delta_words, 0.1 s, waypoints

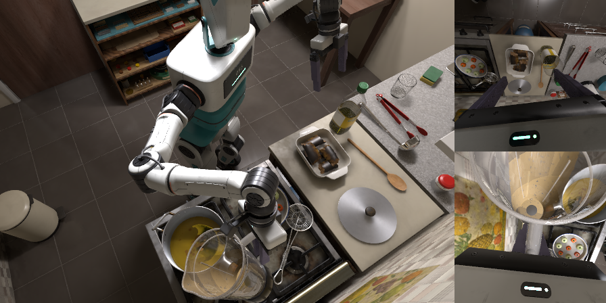R 79 753 114, 8 94 -34, -46 34 82, 17. L 354 748 706, 25 93 -28, 75 0 66, 128. Base. Camera 1978, -1 88 48, 100 1 0

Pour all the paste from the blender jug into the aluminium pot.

R left 82 down 105 near 72 tipnear 1 cw 7 tipleft 18 close 17 L near 1 B500500500
